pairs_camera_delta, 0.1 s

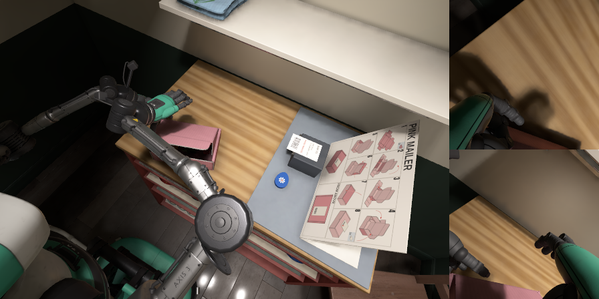R -184 -100 728, 3 34 94, 53 -80 27, 96, tips 15 -37 106, 21 130 107, 4 130 108, -12 130 104, -31 124 84. L -211 -131 865, 87 46 20, 18 9 -98, 49, tips 15 -3 124, 15 -91 125, 7 -43 74, -10 -40 66, -21 -39 59. Base. Camera 1640, 6 -50 -87

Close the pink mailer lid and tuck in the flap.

R: position x=+9 y=-6 z=-17 rotation rx=-2.6 ry=-1.5 rz=+0.7 thumb thumb_x=+0 thumb_y=+0 thumb_z=+0 index index_x=+0 index_y=+0 index_z=+0 middle middle_x=-1 middle_y=+0 middle_z=+0 ring ring_x=+0 ring_y=+0 ring_z=+0 little little_x=+0 little_y=+0 little_z=+0 | L: position x=+5 y=-1 z=+0 rotation rx=+0.6 ry=-1.4 rz=-3.2 grip=-1 thumb thumb_x=+0 thumb_y=-1 thumb_z=+0 index index_x=+0 index_y=+0 index_z=+0 middle middle_x=+0 middle_y=+0 middle_z=+0 ring ring_x=+0 ring_y=+0 ring_z=+0 little little_x=+0 little_y=+0 little_z=+0 | base forward=+0 left=+0 turn_left=+0.0
